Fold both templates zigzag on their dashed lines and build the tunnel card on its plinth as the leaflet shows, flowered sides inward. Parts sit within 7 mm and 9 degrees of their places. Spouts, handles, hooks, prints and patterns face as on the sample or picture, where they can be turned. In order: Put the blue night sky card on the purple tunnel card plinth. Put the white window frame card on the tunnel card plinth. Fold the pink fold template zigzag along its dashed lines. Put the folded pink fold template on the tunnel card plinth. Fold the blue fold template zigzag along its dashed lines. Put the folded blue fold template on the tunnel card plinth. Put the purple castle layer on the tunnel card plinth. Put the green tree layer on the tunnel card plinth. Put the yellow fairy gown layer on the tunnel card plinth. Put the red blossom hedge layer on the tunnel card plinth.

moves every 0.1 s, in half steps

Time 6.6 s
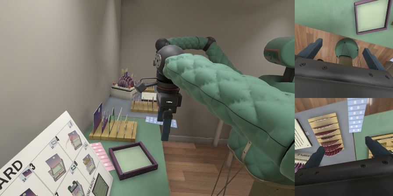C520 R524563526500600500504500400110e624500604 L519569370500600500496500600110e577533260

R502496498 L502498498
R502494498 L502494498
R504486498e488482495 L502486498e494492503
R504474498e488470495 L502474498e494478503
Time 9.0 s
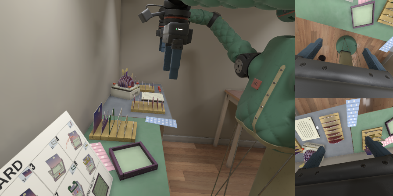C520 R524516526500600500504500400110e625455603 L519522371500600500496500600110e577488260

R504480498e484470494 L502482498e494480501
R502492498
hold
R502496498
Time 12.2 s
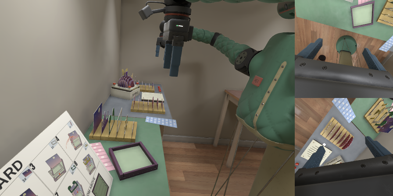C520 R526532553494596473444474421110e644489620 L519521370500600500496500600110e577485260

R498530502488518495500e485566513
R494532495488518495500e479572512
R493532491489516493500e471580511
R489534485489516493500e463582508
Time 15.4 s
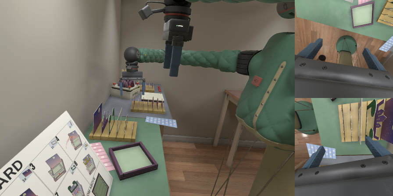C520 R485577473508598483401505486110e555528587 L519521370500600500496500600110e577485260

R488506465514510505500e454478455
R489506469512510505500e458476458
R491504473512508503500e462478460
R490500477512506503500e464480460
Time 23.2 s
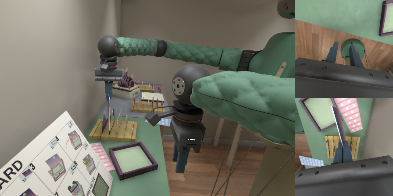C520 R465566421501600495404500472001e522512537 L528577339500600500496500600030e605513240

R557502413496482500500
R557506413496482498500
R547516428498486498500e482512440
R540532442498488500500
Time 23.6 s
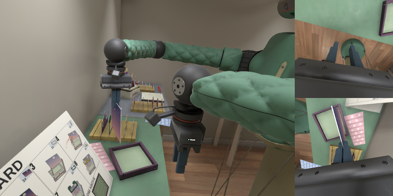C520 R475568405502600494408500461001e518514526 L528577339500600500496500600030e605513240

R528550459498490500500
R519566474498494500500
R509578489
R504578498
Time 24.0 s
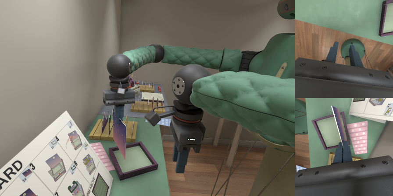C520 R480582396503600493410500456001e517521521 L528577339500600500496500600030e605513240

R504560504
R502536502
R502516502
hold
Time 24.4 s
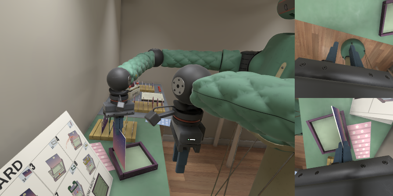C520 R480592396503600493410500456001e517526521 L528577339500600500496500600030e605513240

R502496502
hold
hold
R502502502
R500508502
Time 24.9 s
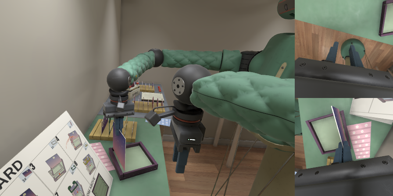C520 R480593396503600493410500456001e517526521 L528577339500600500496500600030e605513240

R496512502
R492508501498498500500
R491504507
R493502513500500500500
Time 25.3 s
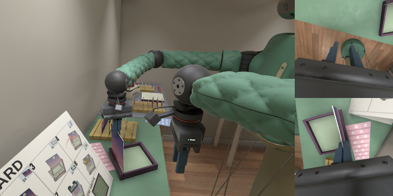C520 R478595397503600492410499455001e517528521 L528577339500600500496500600030e605513240

R499508512
R504514504502500502500
R506514499506500503500
R509510493510500505500
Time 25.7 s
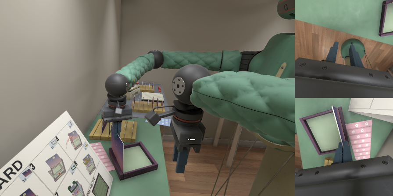C520 R478598397502600495410500456001e517529520 L528577339500600500496500600030e605513240

R509506493510500505500
R506502497
R504500502502500502500
hold
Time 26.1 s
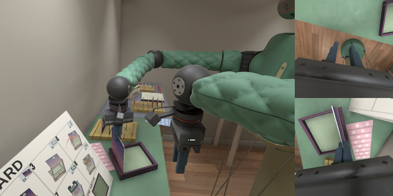C520 R479599396500600499410499455001e516528517 L528577339500600500496500600030e605513240

R502496502
hold
hold
hold
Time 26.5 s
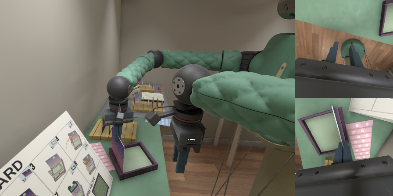C520 R479599396499600499410499455001e516527517 L528577339500600500496500600030e605513240

R502496502500500500513
hold
hold
hold
R504494502
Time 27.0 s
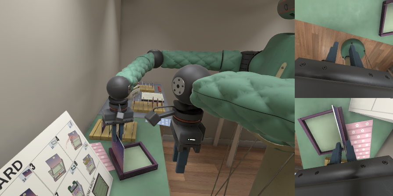C520 R479599396500600499410499455014e516527517 L528577339500600500496500600030e605513240

R504486502
R502468502500500500508
R502446502
R501434510500502500500
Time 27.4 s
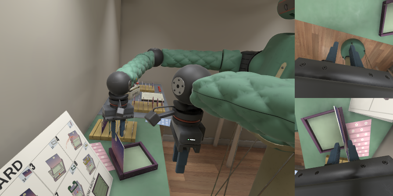C520 R479593396500600499410499455022e516524517 L528577339500600500496500600030e605513240

R500430522500504500500
R496442538500506500500
R495460554500510500500e509482535
R493484572500514500500e513492548
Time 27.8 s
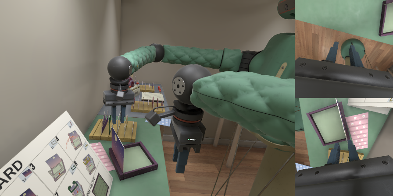C520 R478582403500600499409499460022e517518524 L528577339500600500496500600030e605513240

R491502590500518500500
R490518599500518498500
R488520601500520498500
R490522599502520500500
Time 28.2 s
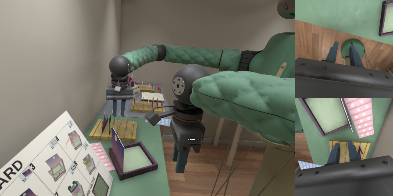C520 R475584423500600499404500472022e523519541 L528577339500600500496500600030e605513240

R490524599502520500500
R490522599500520500500
R489524603500520500500e534514564
R490520597500518500500e531508553
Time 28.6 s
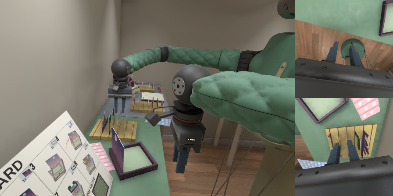C520 R473590444500600500401500487022e531522556 L528577339500600500496500600030e606513240

R488520595500518500500
R492516576500514500500
R495512554500510500500
R497504528502506500500
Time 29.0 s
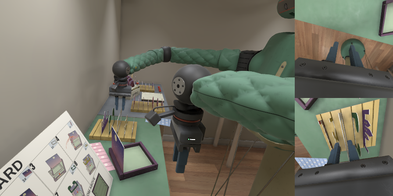C520 R471594460500600500400500498022e538523567 L528577339500600500496500600030e606513240

R501500512
hold
hold
hold
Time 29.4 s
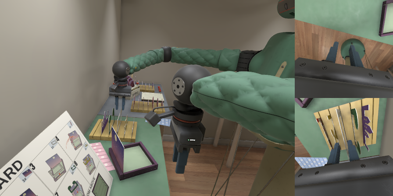C520 R471594461500600501400500499022e538523567 L528577339500600500496500600030e606513240

R502508504
R502520502498500500500
R502536502
R502542502
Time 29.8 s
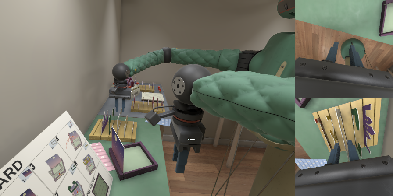C520 R471599462500600500400500499022e538525567 L528577339500600500496500600030e605513240

R502536504
R502522502
R502508502
hold
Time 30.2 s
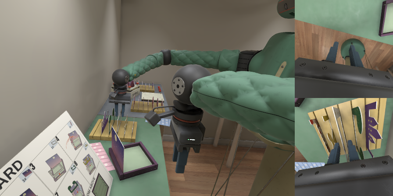C520 R470605462500600500400500499022e538528567 L528577339500600500496500600030e606513240

hold
R502496500500500500478
hold
hold
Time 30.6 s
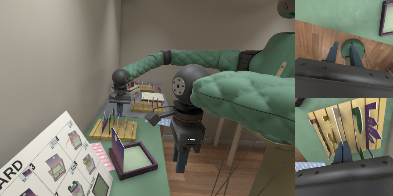C520 R470605462500600500400500499001e538528567 L528577339500600500496500600030e606513240

hold
R504498502
hold
hold
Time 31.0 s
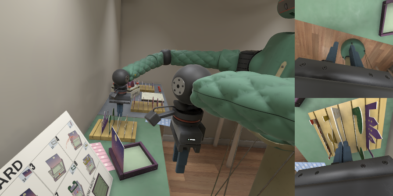C520 R471605462500600500400500499001e538528567 L528577339500600500496500600030e606513240

hold
hold
hold
R500498502
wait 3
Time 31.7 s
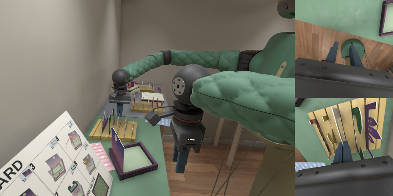C520 R470605462500600500400500499001e538528567 L528577339500600500496500600030e606513240

R504490502
R504478504
R502454502
R502430502e496468498
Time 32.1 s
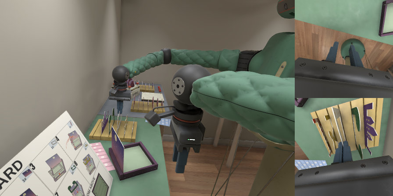C520 R470598462500600500400500499001e539527568 L528577339500600500496500600030e606513240

R504412498
R511410493498498500500
R520422478498494500500
R530442465498490500500
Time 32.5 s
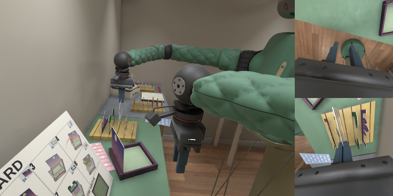C520 R472583459500600499400500497001e539518568 L528577339500600500496500600030e606513240

R544468446498486500500
R555486433498482500500
R562500420496480500500e470504455
R567506414496478498500
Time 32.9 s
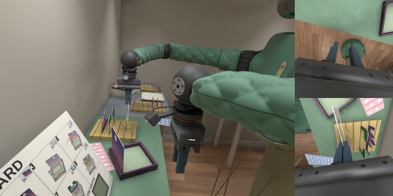C520 R484579443501600497401500483001e535517562 L528577339500600500496500600030e606513240

R569508415496478498500
R569510417496478500500
R569510415494478499500
R565512418494478499500
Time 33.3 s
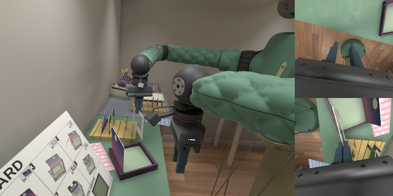C520 R497581427502600495405500469001e528519552 L528577339500600500496500600030e605513240

R560520428496480498500e472516443
R550530439496484498500
R539542454498488500500
R527552471498492500500
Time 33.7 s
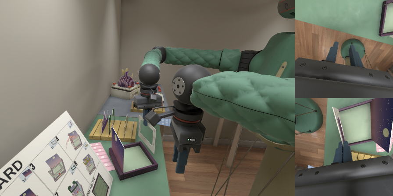C520 R507588413503600493410500457001e523523541 L528577339500600500496500600030e605513240

R515546487498496500500
R509534495
R504514500
hold
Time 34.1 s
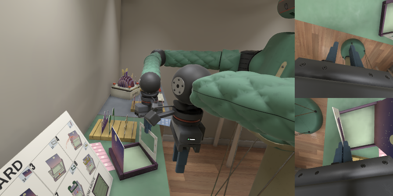C520 R509596410504600493411500455001e523528539 L528577339500600500496500600030e605512240

hold
hold
R502504502
R502510502
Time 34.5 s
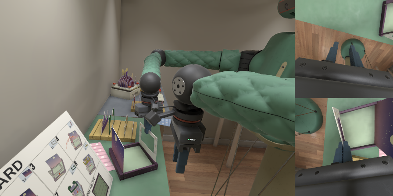C520 R509597410504600493410500455001e523528539 L528577339500600500496500600030e605513240

R506514505
R509510507
R507506513
R500502516
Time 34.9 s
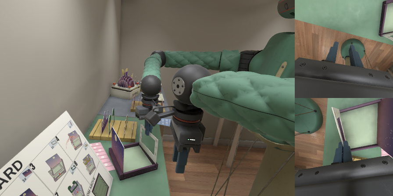C520 R510600412504600493410500455001e523530540 L528577339500600500496500600030e605513240

R497506512502500502500
R500512504504500502500
R502514498506500503500
R503512494508500505500
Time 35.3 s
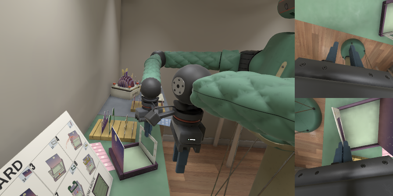C520 R509602412502600496410500455001e523530540 L528577339500600500496500600030e605513240

R503508492508500505500
R504504496508500503500
R504500500504500502500
hold
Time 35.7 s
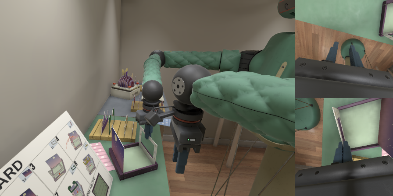C520 R510604411500600500410500455001e522530536 L528577339500600500496500600030e605513240

hold
hold
R502498500500500500513 L493500511500498500540
R502496500 L479502524500496500540
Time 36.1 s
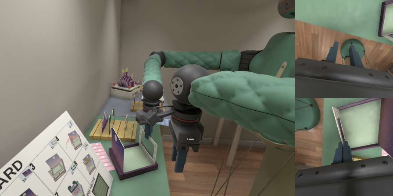C520 R510604411500600500410500455001e522530536 L526577341501600500495500600041e604512241

R500488502 L457506544500496500540
R502478504500500500529 L442510560500494500540
R505460513 L430512571500492502532e394494556
R510446525 L426514575500490502500e391494563
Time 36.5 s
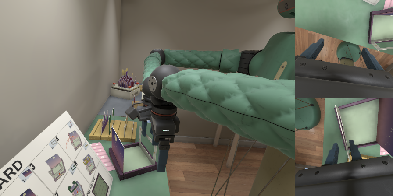C520 R510598413500600500411500455030e522527537 L513580353500600500490500599102e587512249

R517442552 L426512577500490502500
R525452575 L430514575500490500500
R529456593e539478586 L428512577500490502500
R530466602e547480593 L426512577500490502500
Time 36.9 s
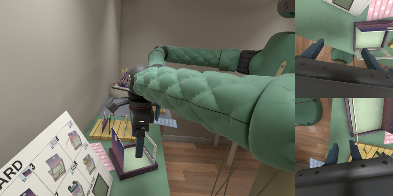C520 R515589429499600500411499455030e528521551 L497584369500600500482501598102e567511262

R529468606e553486594 L424514575500490502500e412510579
R532468604e561490595 L424514575500490500500e415510582
R530466602e565486591 L426512573500490502500e421510582
R532470604e571490592 L426514575500490502500e423514589
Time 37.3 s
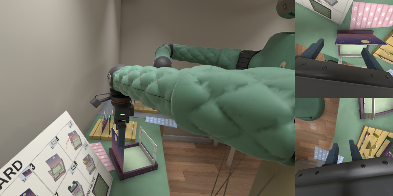C520 R521582450499600500411499455030e541517572 L481587385501600499475501597102e551512278

R528470597e572492584 L426512573500492502500
R527472591e573494576 L426514575500490502500e430516591
R521478568 L426516573500490502500
R514482544 L422510573500490502500
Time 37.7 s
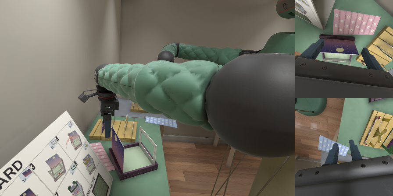C520 R526577468499600500411499455030e557515588 L465590401500600499468501595102e538514296

R508494519 L426520571500492500500
L429520565502492502500
L438528556502492502500
L451540545500492502500
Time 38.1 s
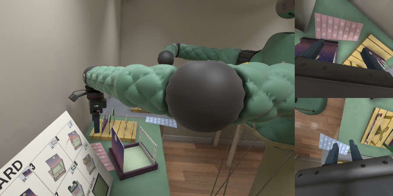C520 R526577469500600500411500455030e559515590 L450597415501600499463501593102e528519314

L467556533
L482570518500498502500
L493578507
L500580500
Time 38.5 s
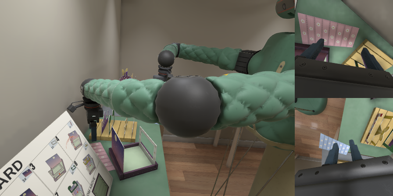C520 R526577469500600500411500455030e559515590 L447612419501600499461501592102e525527323

L500562496
L502538498
L502516500
hold
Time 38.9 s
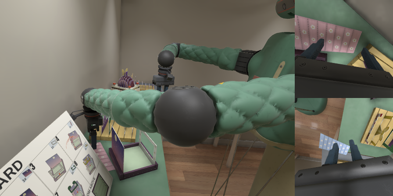C520 R526577469500600500411500455030e559515590 L446620419500600499461501592102e525532324

hold
hold
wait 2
R502496496 L502498496e497504514
R503496494 L503498492
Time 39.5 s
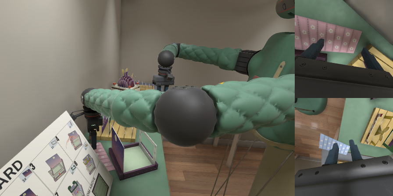C520 R526577469500600500411500455030e559515590 L446620419500600499461501592102e525532324

R503496494
L502496496
hold
hold
L502506500
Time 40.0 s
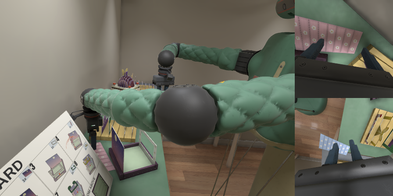C520 R526577469500600500411500455030e559515590 L446620418500600499461501592102e525531324

L502516500
L504528498498500498500
L504534498496500498500
L504528500
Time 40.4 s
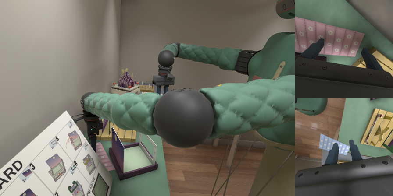C520 R526577469500600500411500455030e559515590 L447626418501600498461503592102e525534326

L502518498
L502510496500500500500
L502508496
L505504494
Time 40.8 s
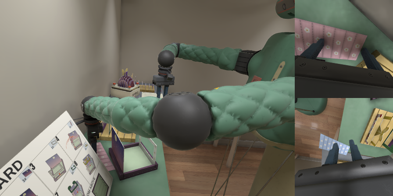C520 R526577469500600500411500455030e559515590 L447629418502600497461503592102e525536327

L505502492
L505502492502500500500
L505506494504500502497
L505504494504500502496
